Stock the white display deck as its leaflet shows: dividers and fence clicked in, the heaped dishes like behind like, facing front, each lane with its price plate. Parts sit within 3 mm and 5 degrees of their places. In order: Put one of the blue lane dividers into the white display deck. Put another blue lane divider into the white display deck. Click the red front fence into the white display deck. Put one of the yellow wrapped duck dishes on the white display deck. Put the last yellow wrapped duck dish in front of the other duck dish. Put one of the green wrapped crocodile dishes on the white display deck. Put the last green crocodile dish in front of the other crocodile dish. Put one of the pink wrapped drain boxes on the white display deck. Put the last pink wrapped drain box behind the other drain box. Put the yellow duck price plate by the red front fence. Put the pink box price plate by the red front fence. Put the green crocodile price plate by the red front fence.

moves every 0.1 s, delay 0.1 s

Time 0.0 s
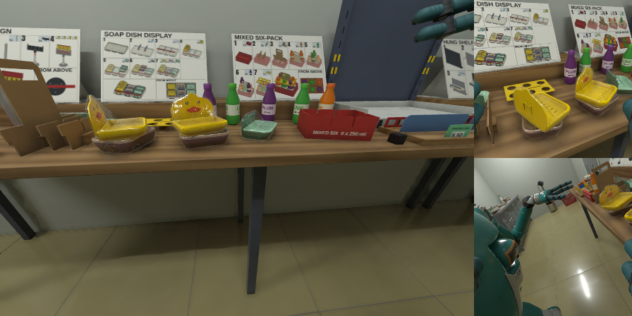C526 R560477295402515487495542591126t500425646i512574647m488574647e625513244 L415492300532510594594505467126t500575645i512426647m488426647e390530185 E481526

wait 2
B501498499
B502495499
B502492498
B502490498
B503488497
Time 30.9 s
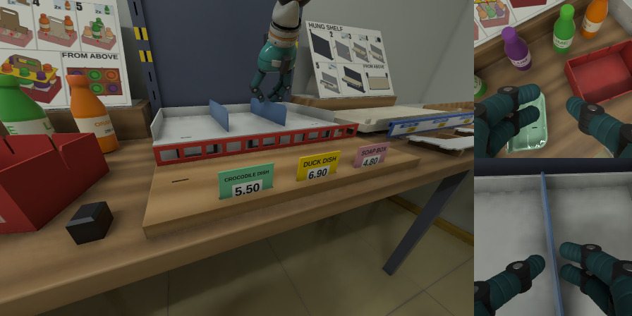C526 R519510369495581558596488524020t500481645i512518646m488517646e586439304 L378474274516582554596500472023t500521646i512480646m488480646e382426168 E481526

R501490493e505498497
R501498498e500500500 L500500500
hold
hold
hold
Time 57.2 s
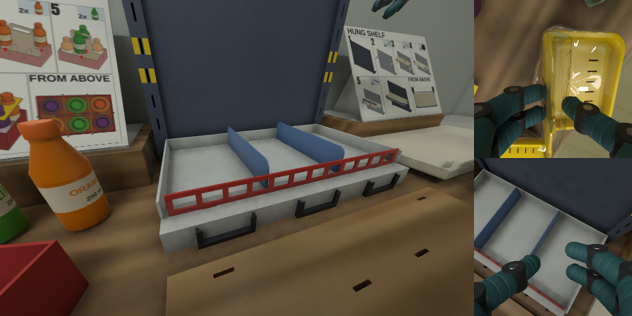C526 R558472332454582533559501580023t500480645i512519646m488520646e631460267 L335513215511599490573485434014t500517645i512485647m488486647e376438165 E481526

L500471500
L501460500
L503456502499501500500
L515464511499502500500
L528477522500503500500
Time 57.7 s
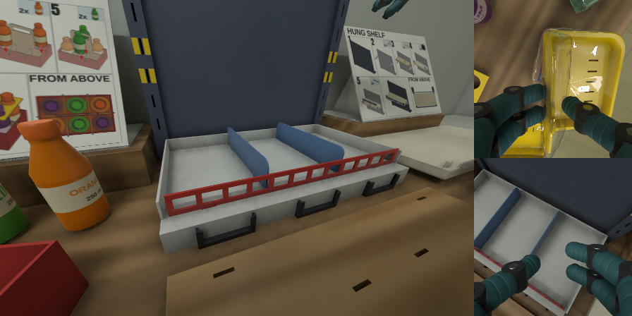C526 R558472332454582533559501580023t500480645i512519646m488520646e631460267 L338494217510599490572485433014t500517645i512485647m488486647e377436164 E481526

L536489529500503500500
L541497532500504500500e494504508
L543500533500504499500e492506511
L542500534500504499500
L542500534500504500500
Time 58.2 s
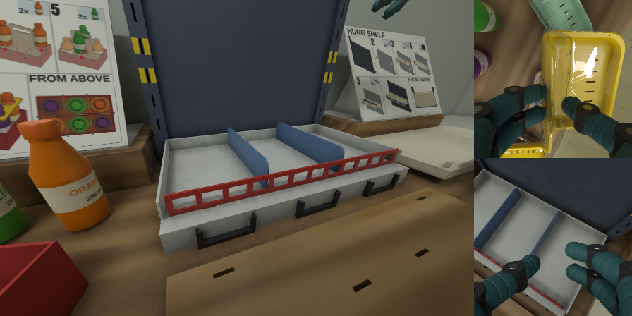C526 R558472332454582533559501580023t500480645i512519646m488520646e631460267 L359491234509599489567486428014t500517645i512485647m488486647e374438169 E481526

L542500533500504500500
L542500533500504499500
L542500533500504499500
L542500533500504500500
L542500533500504500500
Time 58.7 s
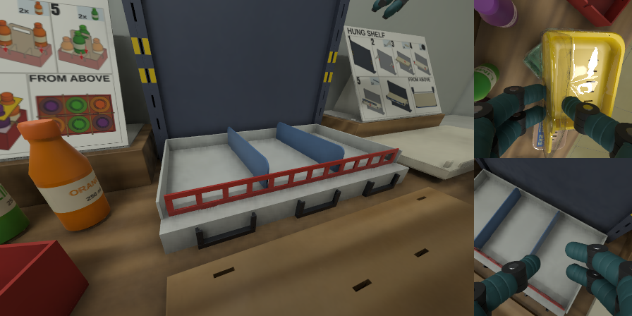C526 R558472332454582533559501580023t500480645i512519646m488520646e631460267 L382491252507599488562486423014t500517645i512485647m488486647e368442186 E481526

L542500533500504499500
L543500534501504499500e496508547
L543500534501505500500e501505551
L542499533500505500500
L542500533500504500500
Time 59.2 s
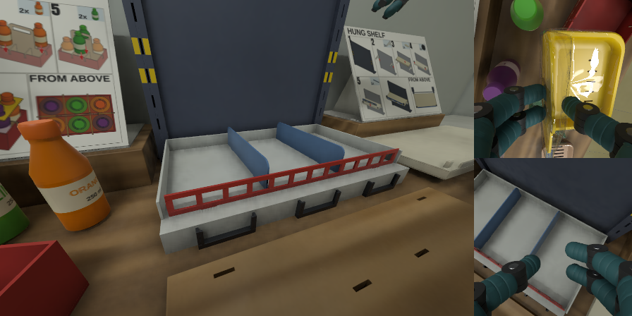C526 R558472332454583533559501580023t500480645i512519646m488520646e631460267 L405491270506599487555486418014t500517645i512485647m488486647e367446213 E481526

L542499533501504500500
L542500533500504499500
L542500533500504499500
L542500533500504500500e525501547
L542500533501504500500t500489496i500507497m500512495e529497544
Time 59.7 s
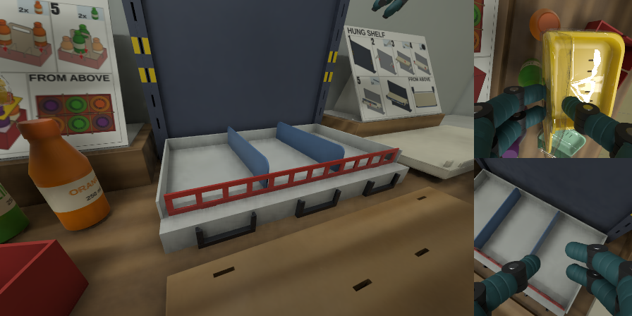C526 R558472332454582533559501580023t500480645i512519646m488520646e631460267 L428491288505599486548485414014t500517645i512485647m488486647e377449241 E481526

L543500533501504500500e532493540
L542500533500504500500e536490538
L542499534501504500500e538492535
L542500533501504500500e541496534
L542499533501504500500
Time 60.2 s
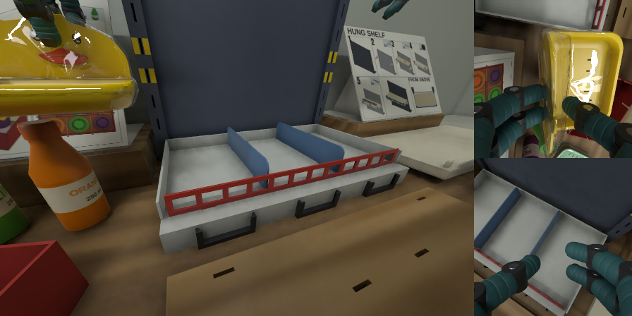C526 R558472332454582533559501580023t500480645i512519646m488520646e631460267 L451491307504599486542486410014t500517646i512485646m488486647e397446262 E481526

L542501533501505500500
L542502533501505500500
L541504532500504500500
L535512527500504500500
L528520522501504500500
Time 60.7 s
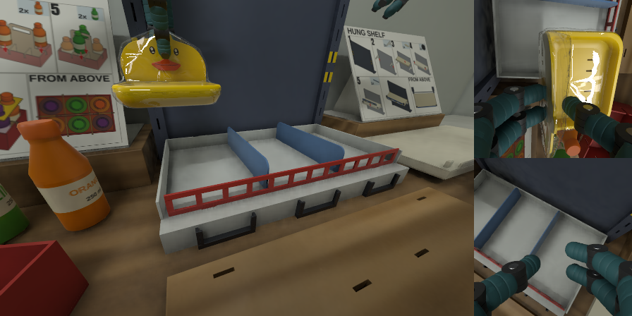C526 R558472332454582533559501580023t500480645i512519646m488520646e631460267 L473493323502599485534486407014t500517646i512485646m488486647e424447275 E481526

L519526515501504500500
L511529510501503500500
L505528505
L502524502
L501514501
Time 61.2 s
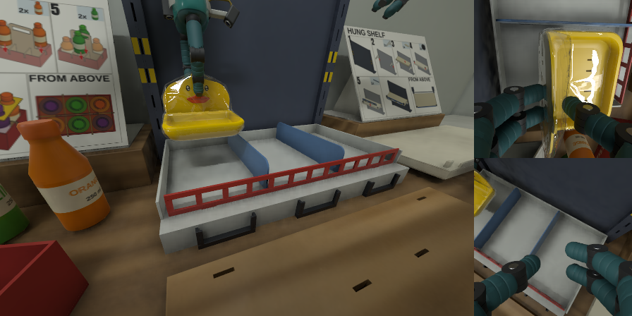C526 R558472332454582533559501580023t500480645i512519646m488520646e631460267 L479508328502599486530486406014t500517646i512485646m488486647e432455278 E481526

hold
L500500500
hold
L499501500
L499506500498501498500
L498512500496501498500
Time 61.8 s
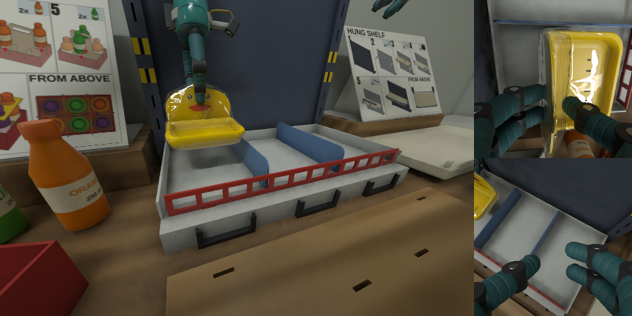C526 R558472332454582533559501580023t500480645i512519646m488520646e631460267 L479509328502599486530486406014t500517646i512485646m488486647e431456278 E481526

L498519500
L499524500499500499500
L500524500
L500520500
L501516500
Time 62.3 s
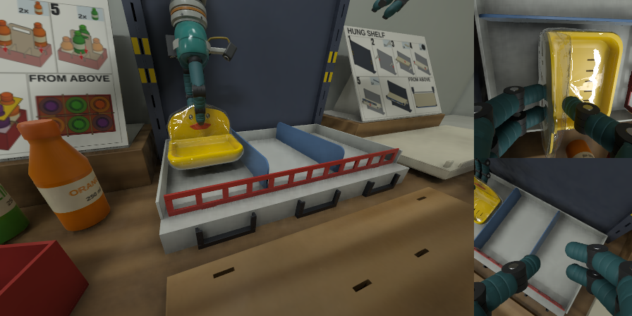C526 R558472332454582533559501580023t500480645i512519646m488520646e631460267 L478520328504598483529482406014t500517646i512485646m488486647e431463279 E481526

L501512500
L500506500
hold
hold
Lt500492498i500505499m500509497
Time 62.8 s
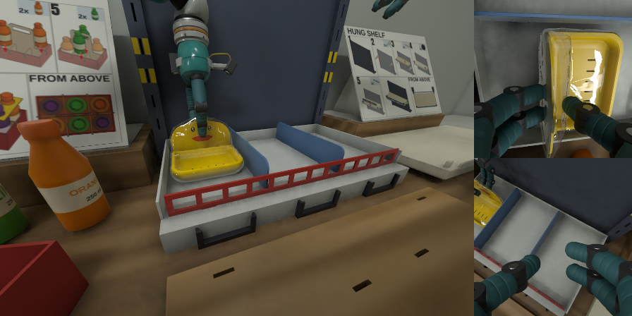C526 R558472332454582533559501580023t500480645i512519646m488520646e631460267 L479524328504598483529482406017t500519646i512484647m488485647e431465279 E481526

Lt500497499i500502500m500503499
Lt500501500i500499500m500499500
Lt500502500i500498500m500498500
Lt500503500i500497500m500497500
Lt500503500i500496500m500496500
Li500497500m500497500
Lm500496500
hold
Li500499500
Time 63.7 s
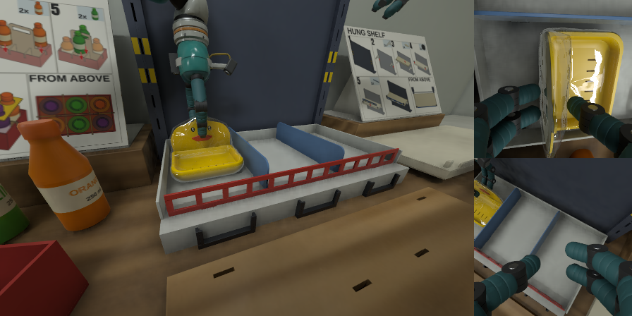C526 R558472332454582533559501580023t500480645i512519646m488520646e631460267 L479524328504598483529482406024t500522646i512480647m488480647e431465279 E481526

hold
L500500501504500502500
L499499502509500503500
L499498503512500504500
L498497504514500505500
L499498504514500505500
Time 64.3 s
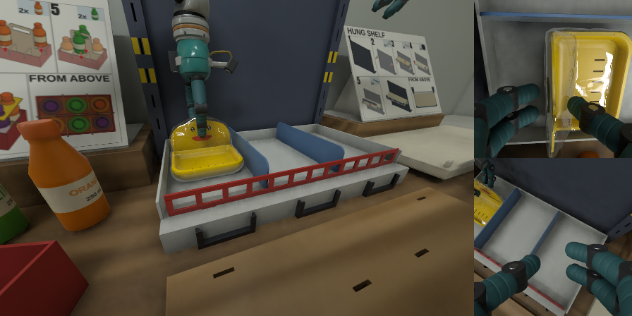C526 R558472332454582533559501580023t500480645i512519646m488520646e631460267 L478524330499600497529497404025t500522646i512480647m488479647e426462278 E481526

L499498504514500505500
L499498503514500505500
L499498503515500505500
L499499503515500505500
L499499503514500505500
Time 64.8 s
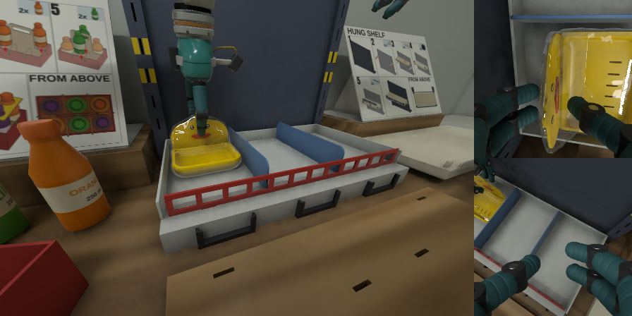C526 R558472332454582533559501580023t500480645i512519646m488520646e631460267 L477523332490597524528526408025t500522646i512480647m488479647e422458276 E481526

L499499503511500504500
L499500502508499503500
L499500501505499502500e500495499
hold
Lt500499499
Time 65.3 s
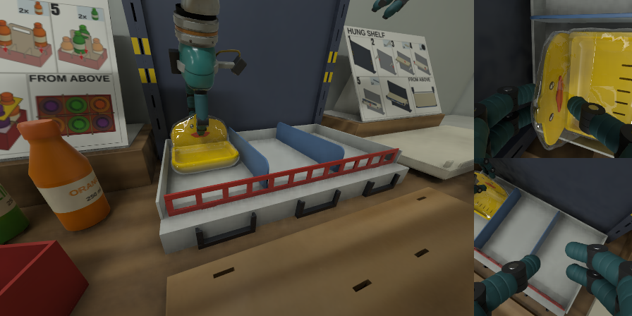C526 R558472332454582533559501580023t500480645i512519646m488520646e631460267 L477523334484591539527542413025t500522646i512480647m488479647e422455276 E481526

hold
L500500501
L498500506
L496500511
L495500513
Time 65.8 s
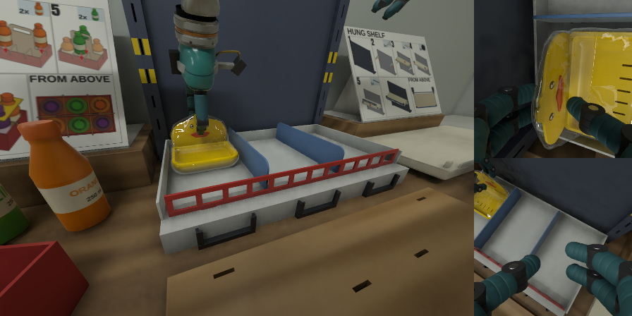C526 R558472332454582533559501580023t500480645i512519646m488520646e631460267 L476523335484591539527542413025t500521645i512480647m488479647e422456276 E481526

L496500512
L498500507
L499500503
hold
hold
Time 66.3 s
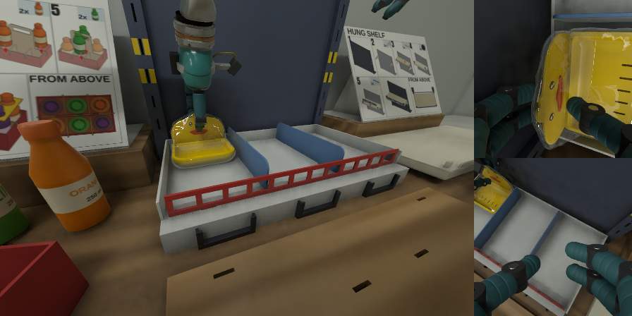C526 R558472332454582533559501580023t500480645i512519646m488520646e631460267 L475523340484591539527542413025t500521645i512480647m488479647e423457276 E481526

L500489500t500503500i500497500m500498500
L501477499
L503472493498501499500i500498500
L505475486495500498500
L508480475490500496500
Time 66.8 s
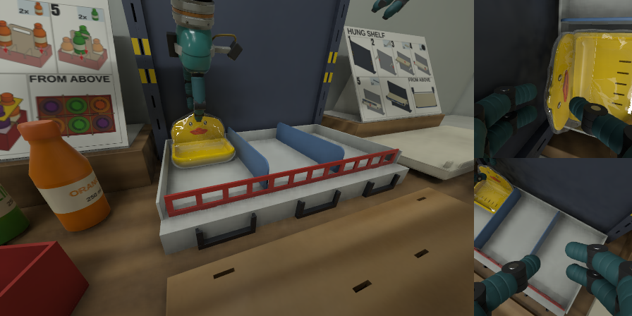C526 R558472332454582533559501580023t500480645i512519646m488520646e631460267 L475514337485592537527540412029t500524645i512477647m488478647e422451275 E481526

L512484465486500495500
L514486460484500495500
L514486459484500495500
L514487460484500495500
L513488462485500495500
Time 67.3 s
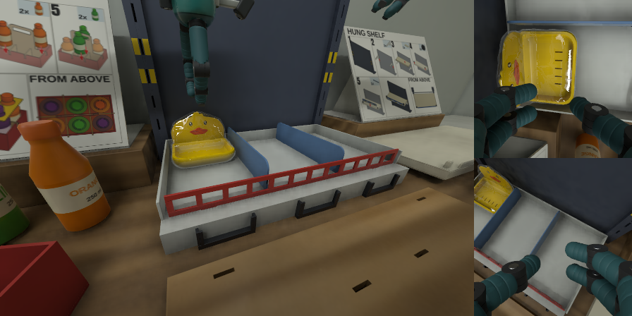C526 R558472332454582533559501580023t500480645i512519646m488520646e631460267 L482505317494599512529514405030t500524645i512477647m488477647e420448274 E481526

L511490469488500496500
L508493478491500497500
L504497489494500498500
L502499496
hold
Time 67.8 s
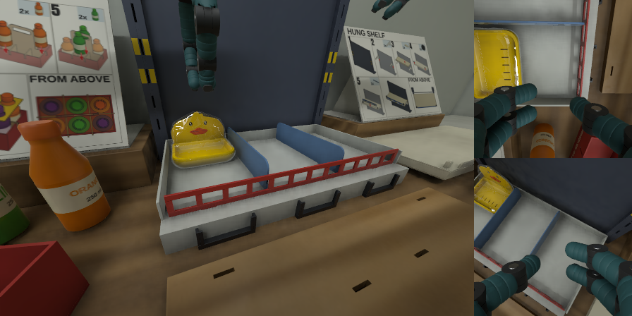C526 R558472332454582533559501580023t500480645i512519646m488520646e631460267 L487501305499600495529496405030t500524645i512477647m488477647e420448274 E481526

hold
B499501500
B492504500
L499500500 B479510500
B465517500
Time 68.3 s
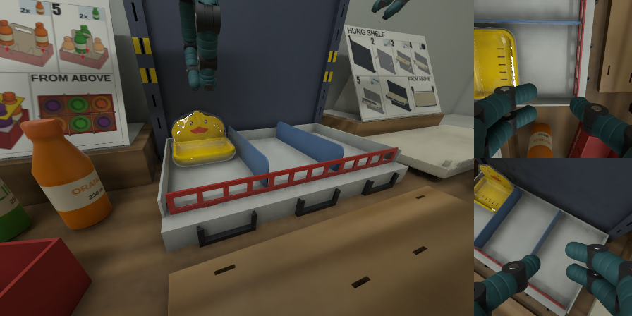C527 R558473332454583533559501580023t500480645i512519646m488520646e631459265 L487501305499600495529495405030t500524645i512477647m488477647e420448273 E481526

B456523500
B452525499
B455523499
B463518500
B475512500
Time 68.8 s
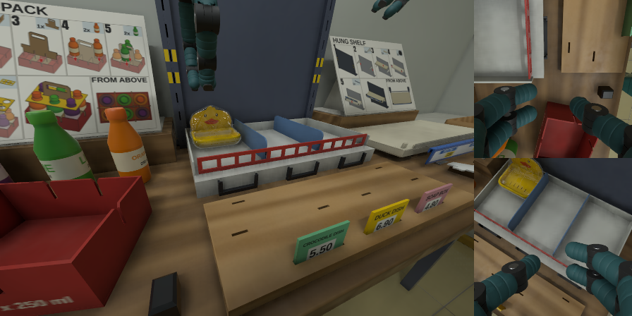C526 R558472332454582533559500580023t500480645i512519646m488520646e631460267 L487501305500600496529496405030t500524645i512477647m488477647e420448275 E481526

hold
hold
hold
hold
hold
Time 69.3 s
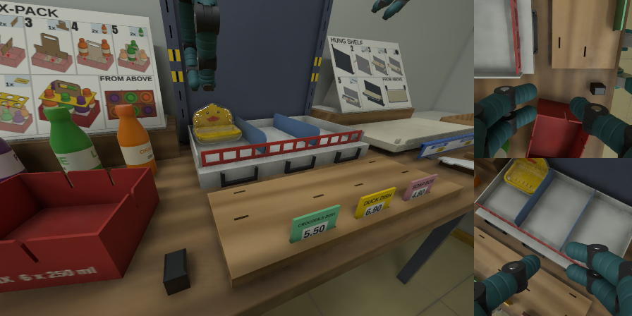C527 R558472332454582533559501580023t500480645i512519646m488520646e631460266 L487501305499600495530495405030t500524645i512477647m488477647e420448274 E481526

hold
hold
hold
hold
hold
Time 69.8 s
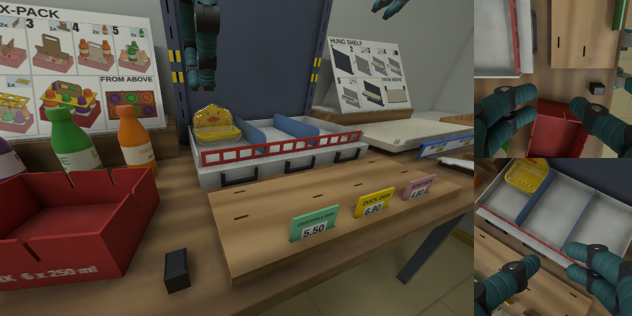C526 R558472332454582533559501580023t500480645i512519646m488520646e631460267 L487501305499600495529496405030t500524645i512477647m488477647e420448274 E481526

L500486500t500504500i500496500m500496500
L497473499500499500500t500512500i500487500m500487500
L485471493500496499500t500512500
L470478486500492498500
L458488481500488497500
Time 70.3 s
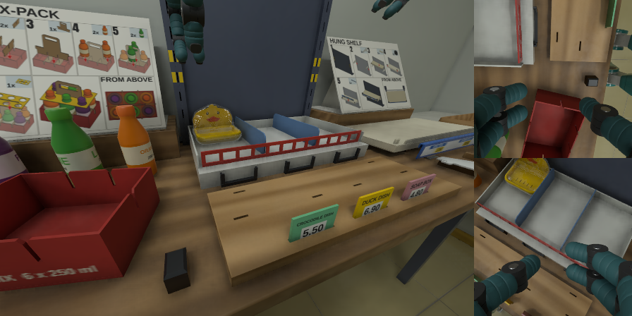C526 R558472332454582533559501580023t500480645i512519646m488520646e631460267 L480490302501600496535496407052t500536645i512466647m488466647e414443270 E481526

L453496478500486497500
L451500478500486497500
L452500478501486497500e451501462
L452501477501486497500e455500458
L451500477501486497500e459500454
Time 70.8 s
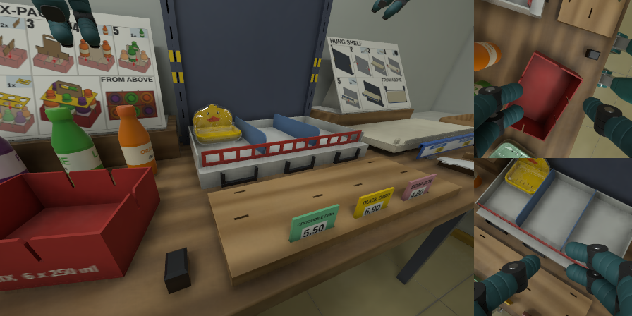C526 R558472332454582533559501580023t500480645i512519646m488520646e631460267 L454489290508600499558495419055t500537645i512464647m488465647e387443252 E481526

L451500478500486497500e463501451
L452499478501486498500
L452501477501486498500
L452501477501486498500
L452500478501486498500
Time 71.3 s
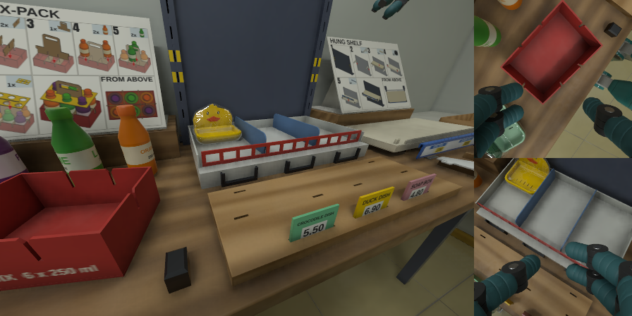C526 R558472332454582533559501580023t500480645i512519646m488520646e631460267 L428489278513599504578493437055t500537645i512464647m488465647e370444222 E481526

L452499478502486498500
L451500477502486498500
L452500477502486498500
L452500477502486498500
L452500478502486498500
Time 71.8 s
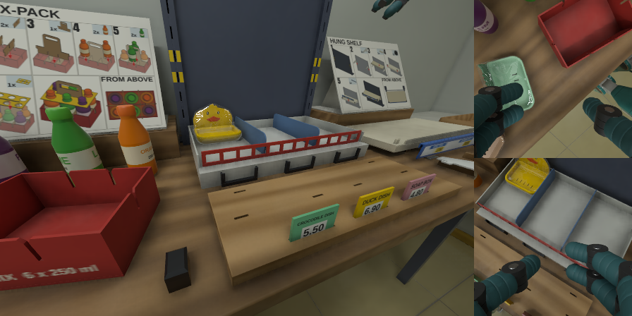C526 R558472332454582533559501580023t500480645i512519646m488520646e631460267 L402489266515598512591491460055t500537645i512464647m488465647e368442189 E481526

L452500478503486499500
L452500477503486499500e514494458
L452500477503486499500
L452500478503486499500
L452501477502486499500
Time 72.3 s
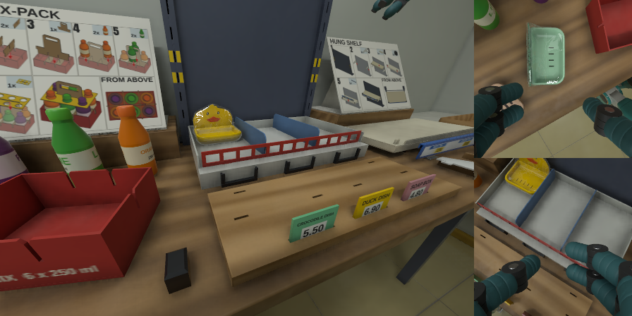C526 R558472332454582533559501580023t500480645i512519646m488520646e631460267 L375490253514597522598490484055t500537645i512464647m488465647e375439167 E481526

L452500477503486499500
L452500477503486500500
L452500478503486500500e507501487
L453500478503486500500e505502491
L453500478503485500500e504501493
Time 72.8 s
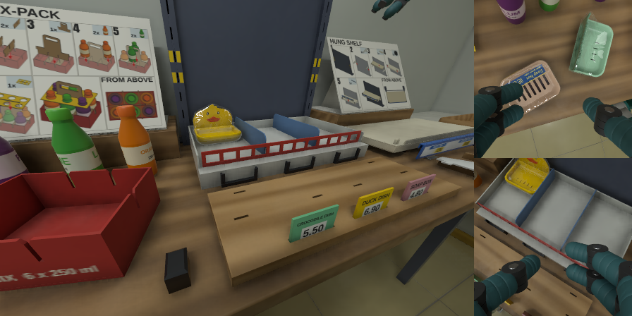C526 R558472332454582533559501580023t500480645i512519646m488520646e631460267 L349489241508595530599488510055t500537645i512464647m488465647e380438158 E481526

L453500477503485500500
L452500477503486501500
L452501477503486501500
L453500478503486501500
L453500478503486501500
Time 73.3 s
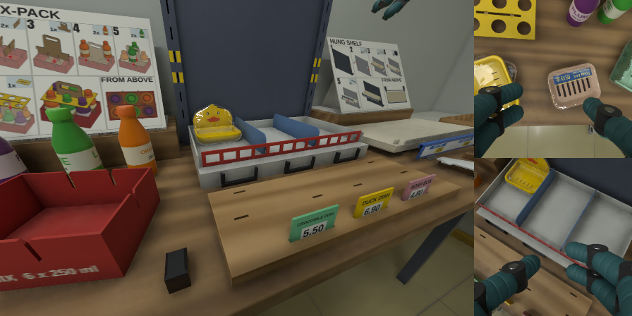C526 R558472332454582533559501580023t500480645i512519646m488520646e631460267 L323490229499593537593487535055t500537645i512464647m488465647e380438158 E481526

L453501478503485501500
L453505478503484502500e490507511
L456511480503484502500
L465523484503485502500
L475533488502486502500
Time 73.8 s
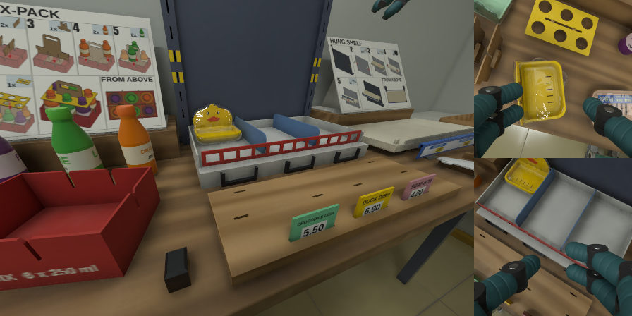C526 R558472332454582533559501580023t500480645i512519646m488520646e631460267 L299495218487591540579486559055t500537645i512464647m488464647e375441164 E481526

L486533493501490502500
L495526498501495501500
L500514500
L500505500
hold
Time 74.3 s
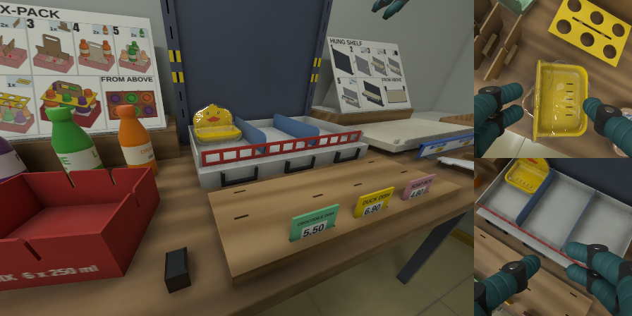C526 R558472332454582533559501580023t500480645i512519646m488520646e631460267 L295506216481590540574486566055t500537645i512464647m488464647e375442165 E481526

hold
L500509500
L499519501499500500500
L499523501
L499523500
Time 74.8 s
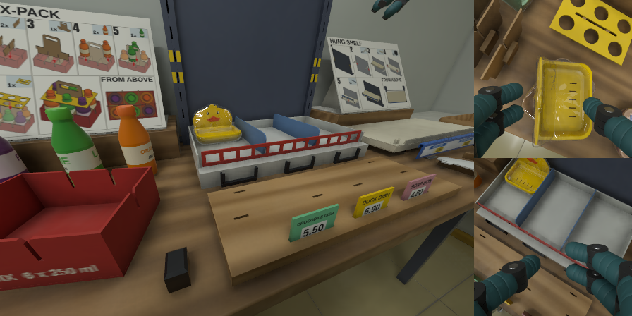C526 R558472332454582533559501580023t500480645i512519646m488520646e631460267 L295512216481590539574486566055t500537645i512464647m488464647e374443166 E481526

L500523500
L500522500
L500520500
L500517500
L500510500
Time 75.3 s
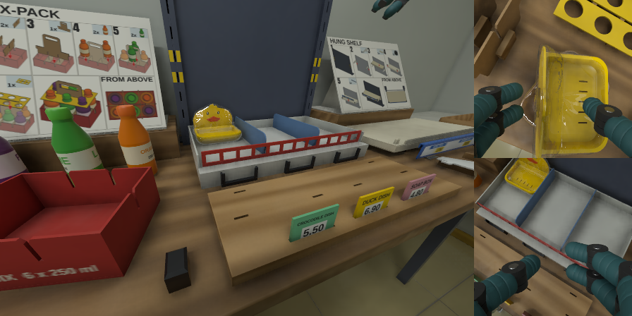C526 R558472332454582533559501580023t500480645i512519646m488520646e631460267 L295524216481590539574486566055t500537645i512464647m488464647e372445169 E481526

hold
hold
Lt500496501i500505500m500505500
Lt500495501
Lt500495500i500505500m500505500
Lt500494500i500505500m500506500
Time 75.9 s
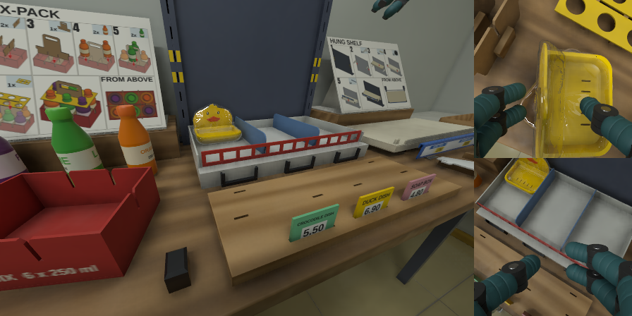C526 R558472332454582533559501580023t500480645i512519646m488520646e631460267 L295524216481590539574486566047t500533646i512468647m488469647e372445170 E481526

Lt500494500i500506500m500506500
Lt500494500i500506500m500506500
Lt500494500i500506500m500506500
Lt500494500i500506500m500506500
Lt500494500i500506500m500506500
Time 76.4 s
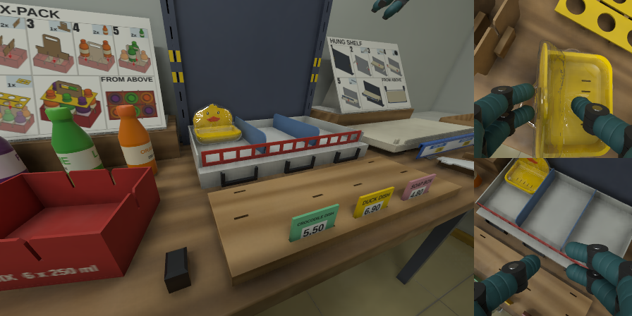C526 R558472332454582533559501580023t500480645i512519646m488520646e631460267 L295524216481590539574486566030t500524646i512476647m488477647e372445170 E481526

Lt500494500i500506500m500506500
Lt500494500i500506500m500506500
Lt500494500i500506500m500506500
Lt500494500i500506500m500506500
Lt500499499i500506499m500501499
